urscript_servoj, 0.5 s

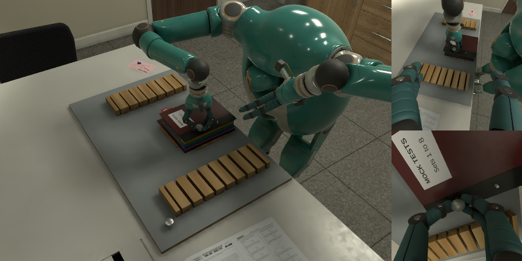R joints 94 54 -68 130 84 -92 -57, 359 -95 93, -1 0 -100, -89 46 1, 15, tips 0 -16 145, 12 16 146, -12 16 146. L joints 89 111 -41 137 -34 55 -130, 325 144 328, 5 -71 -70, -100 -6 -1, 126, tips 0 75 145, 12 -74 147, -12 -74 147. Torso joints 408. Base. Camera 983 644 947, -47 -57 -67, -77 64 0
servoj([1.6339, 0.9512, -1.1797, 2.2642, 1.4653, -1.6026, -0.9963]) # right
rq_move(224) # right
set_thumb([0.000, -0.016, 0.145]) # right
set_index([0.012, 0.016, 0.146]) # right
set_middle([-0.012, 0.016, 0.146]) # right
servoj([1.5504, 1.9370, -0.7201, 2.3902, -0.5863, 0.9594, -2.2687]) # left
rq_move(0) # left
set_thumb([0.000, 0.075, 0.145]) # left
set_index([0.012, -0.074, 0.147]) # left
set_middle([-0.012, -0.074, 0.147]) # left
set_torso([0.408])
set_base([0.000, 0.000, 0.0000])

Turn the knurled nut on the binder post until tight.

servoj([1.6049, 0.9421, -1.1392, 2.2616, 1.4645, -1.6329, 0.0953]) # right
rq_move(254) # right
set_thumb([0.000, 0.011, 0.130]) # right
set_index([0.012, -0.006, 0.136]) # right
set_middle([-0.012, -0.005, 0.137]) # right
servoj([1.5515, 1.9385, -0.7194, 2.3887, -0.5839, 0.9610, -2.2705]) # left
set_base([0.000, 0.000, 0.0002])
